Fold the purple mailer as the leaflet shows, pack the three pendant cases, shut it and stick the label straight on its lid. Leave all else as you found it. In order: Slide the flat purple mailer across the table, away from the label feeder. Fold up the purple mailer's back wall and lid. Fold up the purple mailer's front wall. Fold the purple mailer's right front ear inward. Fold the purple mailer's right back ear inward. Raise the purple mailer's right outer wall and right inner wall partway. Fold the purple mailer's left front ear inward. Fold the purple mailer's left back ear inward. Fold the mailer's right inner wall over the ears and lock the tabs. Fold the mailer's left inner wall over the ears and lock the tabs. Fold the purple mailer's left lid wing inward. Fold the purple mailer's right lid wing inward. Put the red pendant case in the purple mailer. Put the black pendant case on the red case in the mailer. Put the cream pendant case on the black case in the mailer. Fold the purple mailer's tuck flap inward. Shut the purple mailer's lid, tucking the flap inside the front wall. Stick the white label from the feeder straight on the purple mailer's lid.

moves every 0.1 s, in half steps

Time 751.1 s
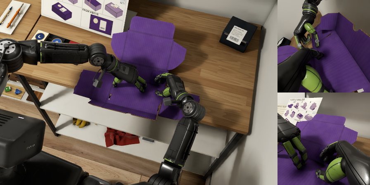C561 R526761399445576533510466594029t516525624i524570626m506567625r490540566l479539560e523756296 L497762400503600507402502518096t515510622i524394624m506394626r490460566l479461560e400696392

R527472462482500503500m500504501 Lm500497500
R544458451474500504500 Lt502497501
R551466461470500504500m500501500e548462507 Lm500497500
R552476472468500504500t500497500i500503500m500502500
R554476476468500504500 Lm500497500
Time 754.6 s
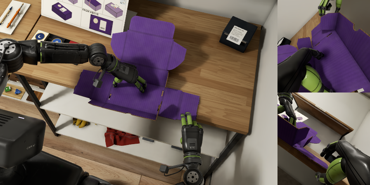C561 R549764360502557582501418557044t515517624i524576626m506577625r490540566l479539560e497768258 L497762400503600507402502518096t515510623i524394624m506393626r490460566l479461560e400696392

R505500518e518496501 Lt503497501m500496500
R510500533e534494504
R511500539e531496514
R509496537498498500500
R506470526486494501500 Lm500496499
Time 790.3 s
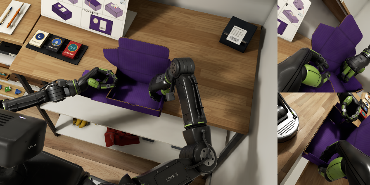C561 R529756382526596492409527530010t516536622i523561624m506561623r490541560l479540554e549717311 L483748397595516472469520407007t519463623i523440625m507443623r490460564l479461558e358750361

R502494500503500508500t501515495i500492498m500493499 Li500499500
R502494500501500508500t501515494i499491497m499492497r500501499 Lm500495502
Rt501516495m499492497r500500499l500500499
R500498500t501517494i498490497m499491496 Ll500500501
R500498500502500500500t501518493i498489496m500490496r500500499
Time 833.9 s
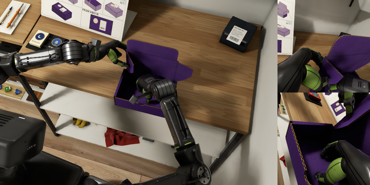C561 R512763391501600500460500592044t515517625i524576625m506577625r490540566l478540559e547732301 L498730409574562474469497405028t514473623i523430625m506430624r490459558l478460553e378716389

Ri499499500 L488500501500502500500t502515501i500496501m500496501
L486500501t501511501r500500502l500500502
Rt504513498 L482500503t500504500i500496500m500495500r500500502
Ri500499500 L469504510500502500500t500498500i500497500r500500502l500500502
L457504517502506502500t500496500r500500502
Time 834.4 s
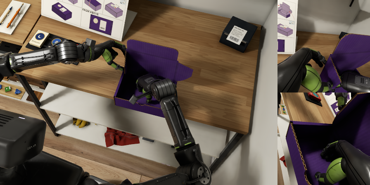C561 R512763391500600500460500592044t515517624i523576625m506577625r490540566l478540559e547732301 L492730410574562473468497405048t515486624i524424625m506424625r490459563l478460557e373716389

L453502517507510513500r500500502l500500502e462470503
R496518498 L453500511515514521500r500500502e468460506
R503480492500500502500 L458502497518514525500e476464504
R511440485500500504500i500501500 L463504479520516525500r500501501l501500501e480470503
R526412472503504508500t498494501 L469504456525516522500e482478501
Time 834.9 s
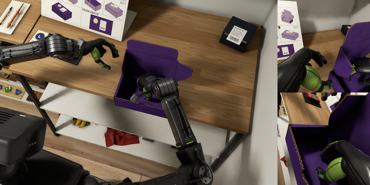C561 R513757390499600499460500592032t519529623i523576625m506577625r490540566l478540559e548729300 L480732411558577474457502410045t516483624i524423626m506423625r490459566l478461559e365708390

R539414453505508512500t497489502 L470504440525518520500
R550424445505510514500t497489501 L473504434525518520500
R558436448503512518500e532466438 L475506430525516520500
R573458457500514522500t499497500 L477508424525516520500
R589476462500516524500t499501500 L481508421525516520500
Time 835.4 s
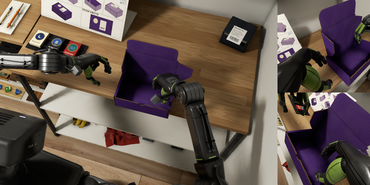C561 R528739377484599503471492595044t516517624i523577625m506577625r490540566l478540559e557721285 L472735393539591487442513420045t516483624i524423626m506423625r490460566l479461560e362704389

R597488465500518524500t500507500i500498500m500498500 L499506424525516518500
R598492469500520526500t500501500i501500500m500500501 L523504431523516516500e563488514
R592494476500520526500t500506500i500496500m500497500r500500499 L554504446521516513500e593486514
R583496486500518526500t499498500i500499500m500499500r500500501 L579502461519514511500e612486510
R565496511502518526500 L592504476515512511500
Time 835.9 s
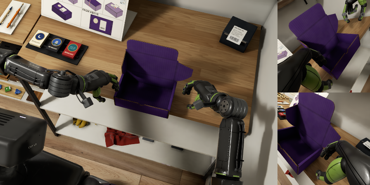C561 R553737371461592509491487599037t515522624i524574625m506575625r490540566l478540559e559718274 L482737378524597503429520433045t516483624i524423626m506423625r490460566l479461560e382701393

R548494531502520526500t500495500i500502500m500502500r500500501 L593504492513512513500
R539494545502520526500i500502500 L589506516509512513500
R535492551502520526500t500498500 L586510534503510514500
R527492566503516520500 L577526541499508514500
R520492584501512514500 L565542541495508516500
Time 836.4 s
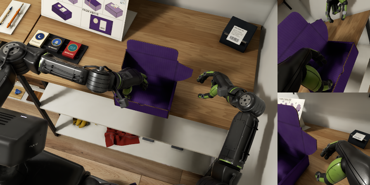C561 R564735384442579519512485598043t515518624i524576625m506577625r490540566l478540559e557720287 L506740383510599507420513441045t516483624i524423626m506423625r490460566l479461560e406699390

R516490593501508510500 L547562539491506515500e552512480
R510488589502506506500 L534572532489506513500
R502492552500504502500 L519574521493504508500
L507566509498500504500
R498496498 L500546500
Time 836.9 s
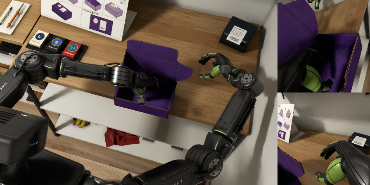C561 R566734402438576521517487598044t515518624i524576625m506577625r490540566l478540559e552715307 L514759390499600500417499444045t516483624i524423626m506423625r490460566l479461560e417705385

L498524498500500498500
L496516500
R496498500 L494520500
Lt499500500
L496520500
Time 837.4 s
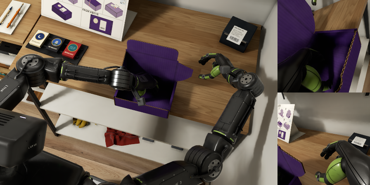C561 R566734402439576522517486598044t515518624i524576625m506577625r490540566l478540559e552715307 L515761390501600500417501444045t516483624i523424625m506423625r490460566l479461560e417707384

Lt499500501m500500501
L494520500t499499501i501498500
hold
hold
Lm501499501
R496498500 Lt499498500
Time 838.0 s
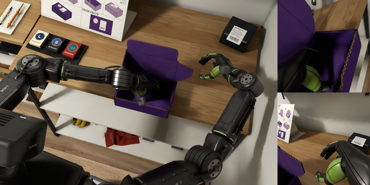C561 R566734402438576522517486598044t515518624i524576625m506577625r490540566l478540559e552715307 L515761390500600500417500444046t515484625i524423625m506424625r490460566l479461560e417707384

Li499501500
hold
hold
R483498509503500510500 Lm501498501
R467496516506498523500 Lt498497500
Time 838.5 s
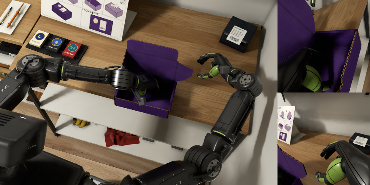C561 R564734403434572523518486597044t515518624i524576625m506577625r490540566l478540559e552716307 L515761390500600500417500444046t515484624i523423625m507424625r490460566l479461560e417707384

R459498519508498527500
R459498515506498524500 Lm500498501
R467500490495498518500
R475502462485500509500
R471500452482502505500e520512443 Li501500500
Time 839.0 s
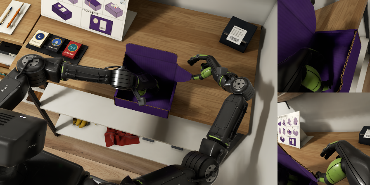C561 R555734400424561520520492598043t514519624i524576625m506577625r490540566l478540559e551722305 L515761390500600500417500444046t515484624i523423625m506424625r490460566l479461560e417707384

R463496455484504503500
R452492471486504503500 Lt498496500m500497502
R445492482488504503500t502496501 Li500500501
R448490496494504502500t503495501
R458492505498504502500t503500501i500496500m500496500
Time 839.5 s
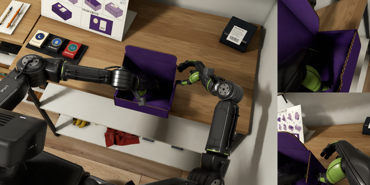C561 R543732394423562517524503597042t513519624i524576625m506577625r490540566l478540559e554724293 L515761390501600500417501444046t515484625i524423626m506424625r490460566l479461560e417707384

R467492508t503505500i500497500m500497500r500500499
R477494508500502500500t503513498i500495499m500495498r500500497l501500498
R483496511500502500500t503519496i499492499m500492498 Li500500499m501497501
R485498509i499492499m500492498r500500497l501500497
R489500509500502500500t502512497i499493499m500494499r500500497
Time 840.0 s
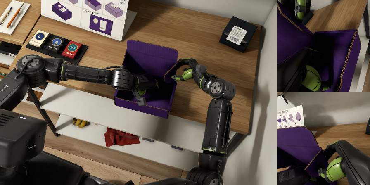C561 R538731396423561518525503597018t515534622i523568625m506568624r490540563l479540557e553725294 L515761390500600500417501444045t515484625i524424625m506423625r490460566l479461560e417707384

R489500509t502509498i500494499m500495499r500500497l500500498 Lt499496500m501497501
R489498507t502509497m500496499r500500497l500500498
R491498507t502511497i500492499m500493499r500500497l500500498
R493498508t501511497m500493499l500501498
R496498506i499493498m500493498r500501497l500501498 Lt499496499
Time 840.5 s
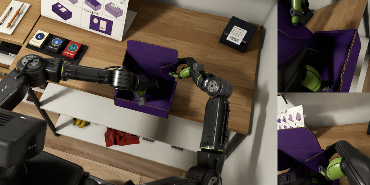C561 R536731398423561518526503597006t515540621i523561624m506562623r490540559l479540553e553725295 L515761390500600500417500444045t515483625i524423625m507423625r490460566l479461560e417707384

R496498504t501510497i499493498m500494498l500501498
R496498504t500507498i500495499m500496499l500501498 Lm500497501
R496496504t500503499i500498500m500498500r500501499
R496496506t500504499i500498500m500498501 Lt498495500m500496502
Rt501507498i500497499m500497500r499501499
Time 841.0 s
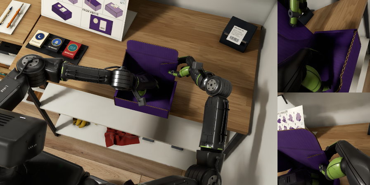C561 R536731399423561519526503597003t514541621i523559624m506559623r490542557l478542551e552725296 L515761390500600501417501444046t515484624i524423625m506423625r490460566l479461560e417707384

R498498504t501509497i500496499m500496499r499501499
Rt502510496
Rt502511496i499493498m499494498r500501499 Lt499495500
R496500502
Ri499494498
R498500502t502509497i499495499m500495498
Rt501506498i500497499m500497499
R500500500t500502500i500499500m500499500 Lt499495500
R500500498t500499500i500501500m500501500
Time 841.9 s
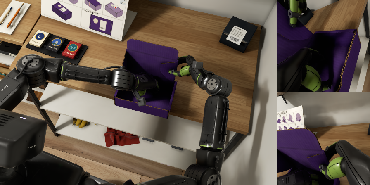C561 R536731399423561519526503597002t514541622i523558624m506558624r490543556l478542551e552725297 L515761390500600500417500444045t515483624i524423625m506423625r490460566l479461560e417707384

R500500496t500498500i500503500m500503500
R500500494t500501499i500500499m500500499 Lm501497502
R502500494t500500499i500501500m500501500
R504500494t500494500i500505500m500505500r500500501l500500501
R506500494t501488502i500509501m500509501r500499504l500499504
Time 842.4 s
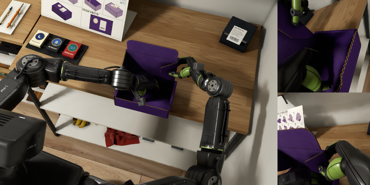C561 R537731398423561518526503597011t514536622i524563624m506563624r490543556l478542551e553725295 L515761390500600501417501444045t515483625i524423625m507423625r490460566l479461560e417707384

R508500495t501486502i500510501m500509501r500499503l500499503
R508500495t501484502i500506501r500498506l501498505
R509500493t501485500i500504500m500504500r500500504l500500503
R509500493500498500500t501488500i500503500m500503500r500500504l500500503
R513500493t501495500i500505500m500505500r500500502l500500502
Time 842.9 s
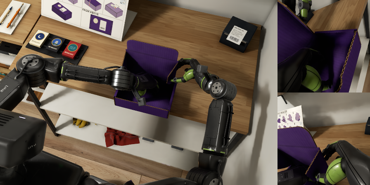C561 R539731396423561518525503597043t515515624i524573625m506573625r490541563l478540557e553725294 L515761390500600501417501444045t515483625i524423625m507423625r490460566l479461560e417707384

R527502490498496500500t500501500r500500502
R539504489t500504500r500500502
R526502494500498500500r500500502l501500501
R508500499r500499501
Rr500499501
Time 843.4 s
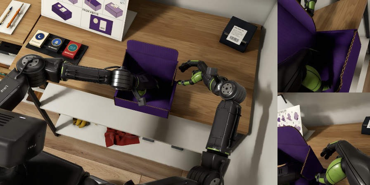C561 R546732394423561516523503597045t515516624i524577625m506577625r490541566l479540559e554724295 L515761390500600501417501444045t515483625i524423625m507423625r490460566l479461560e417707384

Rl500499501 Lm500496501
hold
R504500498500500498500t500498500i500502500m500502500 L494512502500498500500
R515504493503498492500 L494494502502494498500
R525504490503496488500t500497500i500503500m500503500 L494482502504486496500
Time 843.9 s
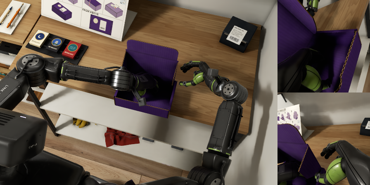C561 R549733393425564516522502597048t515515624i524578625m506578625r490540566l478539560e554724294 L515761390501600501419501442043t514480624i524423625m507420626r490460566l479461560e417707384

R525504486503496488500 L494478498508476495500t500500499m500499501
R521502485503498486500t500497500i500503500m500503500 L492484493511470491500t501503500m500503499e510492497
R521504483503498486500 L493490491513466489500t501504500
R523504486503496486500t500496500i500504500m500504500 L492492493513464491500
R523508488503496488500 L494496494513464493500e523524482
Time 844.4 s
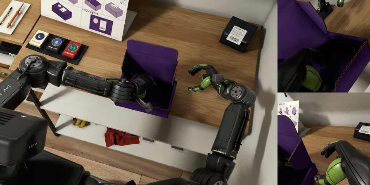C561 R556735390432572516519496598056t515511624i524583625m506583625r490540566l478539560e555722292 L514757389507599513441515421045t515482624i524423625m507422625r490460566l479461560e419707383

R519508491503496488500t500496500i500504500m500504500 L494498496513466493500e524534478
R512508495503496486500i500502500 L492498493513466491500
R504508498505496486500t500497500i500503500m500503500 L494496494513466491500
R498510502505498486500 L496496498511470493500
R496512506503498486500t500497500i500503500m500503500 L500498506508476495500t500498500m500501500
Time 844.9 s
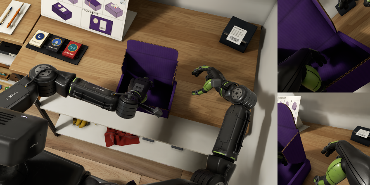C561 R559739389441579517515491598065t515507624i524587625m506587625r490540566l478539560e555722291 L513757389509596526468528409045t515483624i524423625m507423625r490460566l479461560e426713378

R494510506503496486500t500497500 L501502518504486496500t501491499i499504500m500504499r500500498l500500499
R494510506503496486500t500496500i500504500m500504500 L504502528502494500500t501484497i499508499m500508498r500500497l500500497
R494512506503496486500i500503500 L508500533t500498500i500501500m500502500r500499500l500501500
R494512506505496486500t500496500i500504500m500504500 L510498535t499506501i500499501r500500502l500500501
R494512506505496486500i500502500m500502500 L509498539t499509502r500500502
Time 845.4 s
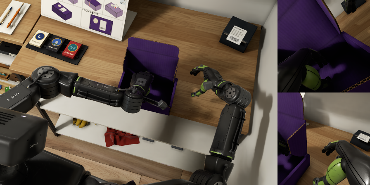C561 R559743391451585517510485598075t515502624i524592625m506592625r490540566l478539560e555723291 L516758398508596528472529408037t515478624i523426625m507427625r490460566l479461559e428713376

R494512506503496486500t500497500i500503500m500503500 L511498543l500500501
R494512506503498486500t500498500 L511498543e510488497
R496508504503498488500 L511498541500502498500
L511498541
L511498541
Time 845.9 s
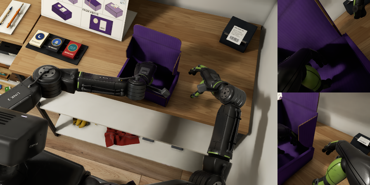C561 R558746393459589518506483598079t515500624i524594625m506594625r490540566l478539560e554724291 L519758410508596528472529409040t515480625i523426626m507426625r490460566l478461560e430711375

L511496541
L508496535
hold
L496482496
L490448475500502500500
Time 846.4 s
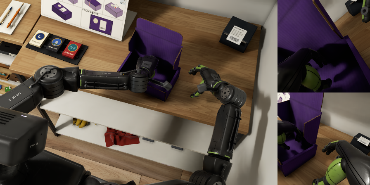C561 R559746393458589518506483598079t515500624i524594625m506594625r490540566l478539560e554724291 L521755414508596528472529409040t515480625i523426626m507426625r490460566l478461560e431710374

L486428469500506500500t500501500i500499500m500499500e482466523
L486434477498514502500e474464526
L485454485496524504500t500503500i500496500m500497500
L485474489494530504500
L485484489492534503500t500505500i500496500m500496500
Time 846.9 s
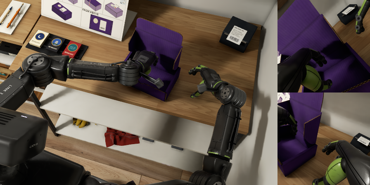C561 R558746393458589518506483598079t515500624i524594625m506594625r490540566l478539560e554724291 L518743409511597523453525415045t514483625i523423626m507423625r490460566l478461560e423703382

L485486489492536505500m500497500
L485486489494536506500t501505500i500496500m500495500
L485486489494536504500m500497500
L483488489494536504500t500504500i500495500m500495500
L479488487494532504500t500503500m500497500
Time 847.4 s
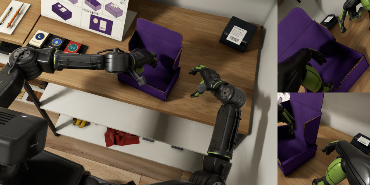C561 R558746393458589518506483598079t515500624i524594625m506594625r490540566l478539560e554724291 L514740405512599512426517434057t515489625i523417626m507417625r490460566l478461560e413702387

L465488480494526500500e459494517
L444488470494514494500e434498521
L424488467495502490500
L410490470493494487500
L401490483491490487500
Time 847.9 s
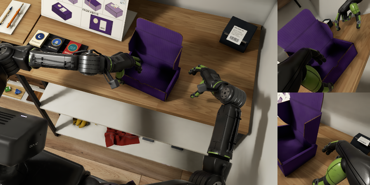C561 R558746393458589518506483598079t515500624i524594625m506594625r490540566l478539560e554724291 L496737398520598506424520439060t515490625i523416626m507416625r490460566l478461560e393703392

L397492505485486487500
L398496523483486491500
L401500533484486495500e402500491
L409502536490484501500t500504500i500497500m500496500e416488490
L421506537495484508500
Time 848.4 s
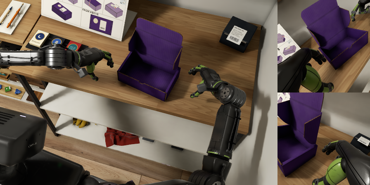C561 R558746393458589518506483598079t515500624i524594625m506594625r490540566l478539560e554724291 L470737404525597498434516426063t515492625i523414626m507414625r490460566l478461560e366705390

L429508537501486514500t500506500i500495500m500495500
L431510539503486516500
L431510539505486518500t500505500i500495500m500495500
L429512539505486518500
L431510537505486518500t500505500i500495500m500495500
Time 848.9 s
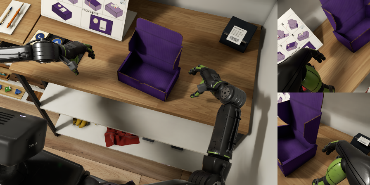C561 R558746393458589518506483598079t515500624i524594625m506594625r490540566l478539560e554724291 L451741415510599503443508419077t515499625i523408626m507407625r490460566l478461560e355702388

L431510537503486518500
L433510539503486516500t500505500i500495499m500495500e476484492
Re502494498 L431512539505486516500
L431512539505486518500t500505500i500494500m500494500
L433510539505486518500i500496500
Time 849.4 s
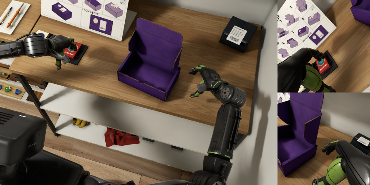C561 R558746393459589518506483598079t515500624i524594625m506594625r490540566l478539560e555723291 L432744426492599507453502412092t515507625i524399626m507400625r490460566l478461560e348699385

L433512537505486518500t500505499i500496500m500495500
L433512537505486516500
L446510530503490514500
L473504514
L492498503
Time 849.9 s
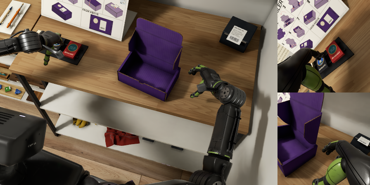C561 R558746393459589518506483598079t515500624i524594625m506594625r490540566l478539560e555724291 L419747434481598508461500408096t515510624i524397625m507397625r490460566l478461560e344699383

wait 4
L498496496
hold
hold
hold
B503498500
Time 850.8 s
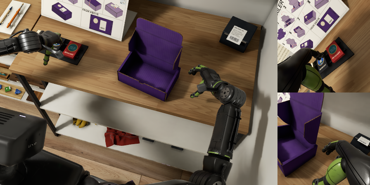C561 R558746393458589518506483598079t515500624i524594625m506594625r490540566l478539560e555724291 L419746434481598508461500408096t515510624i524397625m507397625r490460566l478461560e344699383

B513493500
B526486500
R506506504500500500500 B535481500
L510504507500498502500 B537480499
B532483499
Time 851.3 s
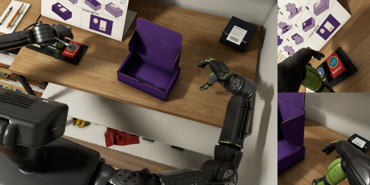C561 R571746403459589518506483598079t515500624i524594625m506594625r490540566l478539560e567724301 L431747444481598508461500408096t515510624i524397625m507397625r490460566l478461560e357699393

B519490500
L489492489
hold
hold
hold
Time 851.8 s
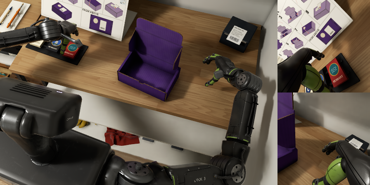C561 R573745405459589519506482598079t515500624i524594625m506594625r490540566l478539560e571724303 L434746446481598509462501408096t515510624i524397625m507397625r490460566l478461560e360699396

hold
hold
hold
hold
hold
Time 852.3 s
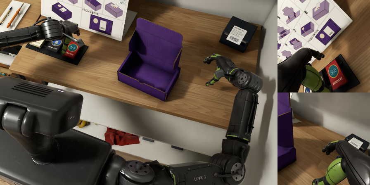C561 R575746406459589519506482598079t515500624i524594625m506594625r490540566l478539560e571724304 L435747447480598508461500408096t515510624i524397625m507397625r490460566l478461560e360699396

hold
L496528502
L494554502500498500500
L494554500
L496538500
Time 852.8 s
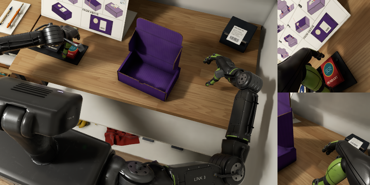C561 R575746406459589519506482598079t515500624i524594625m506594625r490540566l478539560e571724304 L434755447480598508462500407096t515510624i524397625m507397625r490460566l478461560e360702396

L498520498
hold
hold
Lt500492501i500505500m499506500
Lt500486501i500511500m499512500
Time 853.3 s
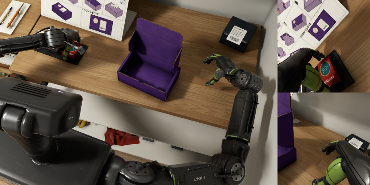C561 R575746406459589519506482598079t515500624i524594625m506594625r490540566l478539560e571724304 L434758447480598508462500407091t515506625i523401626m506400625r490460566l478461560e360704396

Lt500487500i500511500m500512500
Lt500499500i500499500m500501500
Lt500496501i500501501m500501500r500500499l501500499
Lt500490501i500504501m500504500r500500497l501500497
R496500500 L498492500t500487500i500508500m500507500
